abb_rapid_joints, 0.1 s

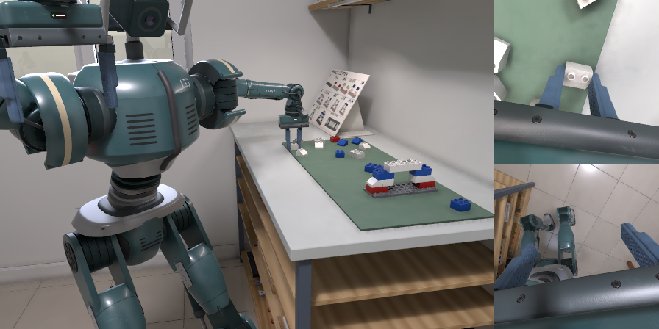R joints -7 129 42 110 -42 100 -138, 315 -273 1194, 0 0 -100, 0 -100 0, 110. L joints 93 141 -100 75 -90 82 -105, -74 713 863, 1 -2 -100, -63 -78 1, 31. Torso joints 356. Base. Camera 827 -465 1266, -67 68 -31, 72 69 -4
T_ROB_R: MoveAbsJ [-6.8,129.4,41.6,110.4,-41.5,100.1,-137.6], vmax, fine, tool0;
T_ROB_R: g_MoveTo 110.0;
T_ROB_L: MoveAbsJ [93.4,141.5,-99.9,75.2,-89.6,82.4,-105.2], vmax, fine, tool0;
T_ROB_L: g_MoveTo 30.7;
Set_torso [355.8];
Set_base [0.0,0.0,0.0];

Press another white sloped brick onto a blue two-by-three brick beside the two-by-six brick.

T_ROB_L: MoveAbsJ [92.4,141.7,-98.7,77.1,-89.2,83.0,-101.7], vmax, fine, tool0;
T_ROB_L: g_MoveTo 0.4;
Set_base [-0.1,0.1,0.0];
